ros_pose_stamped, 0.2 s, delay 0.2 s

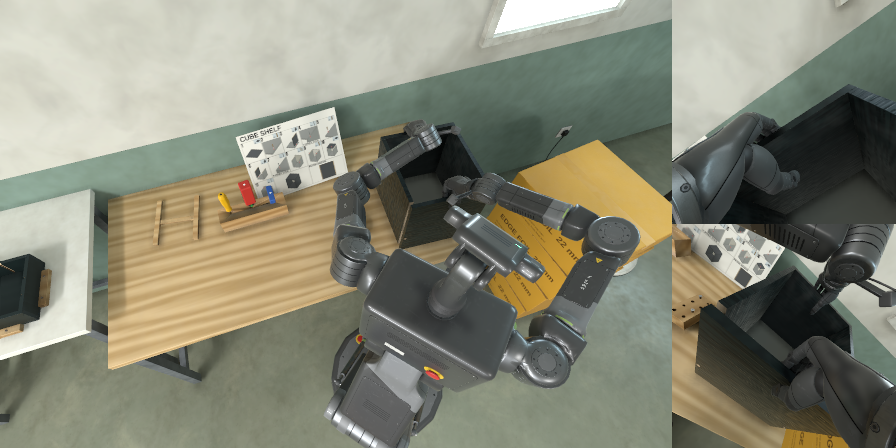R 467 99 1025, 0 -1 -100, 61 79 -1, 8, tips 16 30 125, 21 54 125, 6 53 125, -12 51 122, -26 52 108. L 678 307 1023, 26 2 -97, -73 -65 -21, 48, tips 15 -16 125, 21 -79 126, 4 -78 125, -12 -79 121, -28 -80 109. Base. Camera -311 57 2033, 43 28 -86, 52 -85 -2
right_pose: {position: {x: 0.4672, y: 0.0995, z: 1.0252}, orientation: {x: 0.325, y: 0.946, z: -0.004, w: 0.001}}
right_gripper: {position: 0.0083}
right_thumb: {thumb_x: 0.0159, thumb_y: 0.0302, thumb_z: 0.1245}
right_index: {index_x: 0.0214, index_y: 0.0540, index_z: 0.1254}
right_middle: {middle_x: 0.0060, middle_y: 0.0530, middle_z: 0.1252}
right_ring: {ring_x: -0.0117, ring_y: 0.0514, ring_z: 0.1215}
right_little: {little_x: -0.0265, little_y: 0.0523, little_z: 0.1082}
left_pose: {position: {x: 0.6783, y: 0.3073, z: 1.0233}, orientation: {x: -0.901, y: 0.414, z: -0.114, w: 0.065}}
left_gripper: {position: 0.0481}
left_thumb: {thumb_x: 0.0149, thumb_y: -0.0158, thumb_z: 0.1245}
left_index: {index_x: 0.0206, index_y: -0.0794, index_z: 0.1257}
left_middle: {middle_x: 0.0039, middle_y: -0.0784, middle_z: 0.1252}
left_ring: {ring_x: -0.0125, ring_y: -0.0786, ring_z: 0.1215}
left_little: {little_x: -0.0276, little_y: -0.0804, little_z: 0.1094}
base: {forward: 0.0000, left: 0.0000, turn_left: 0.000}

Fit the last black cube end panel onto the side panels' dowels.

right_pose: {position: {x: 0.4702, y: 0.1026, z: 1.0270}, orientation: {x: 0.325, y: 0.946, z: -0.003, w: 0.002}}
right_gripper: {position: 0.0000}
right_thumb: {thumb_x: 0.0195, thumb_y: 0.0767, thumb_z: 0.0994}
right_index: {index_x: 0.0186, index_y: 0.0262, index_z: 0.1095}
right_middle: {middle_x: 0.0050, middle_y: 0.0393, middle_z: 0.1173}
right_ring: {ring_x: -0.0110, ring_y: 0.0456, ring_z: 0.1188}
right_little: {little_x: -0.0269, little_y: 0.0528, little_z: 0.1082}
left_pose: {position: {x: 0.6778, y: 0.3063, z: 1.0229}, orientation: {x: -0.901, y: 0.414, z: -0.114, w: 0.065}}
left_gripper: {position: 0.0464}
left_thumb: {thumb_x: 0.0146, thumb_y: -0.0162, thumb_z: 0.1247}
left_index: {index_x: 0.0216, index_y: -0.0765, index_z: 0.1247}
left_middle: {middle_x: 0.0039, middle_y: -0.0776, middle_z: 0.1255}
left_ring: {ring_x: -0.0125, ring_y: -0.0784, ring_z: 0.1215}
left_little: {little_x: -0.0275, little_y: -0.0805, little_z: 0.1094}
base: {forward: 0.0000, left: -0.0002, turn_left: 0.000}
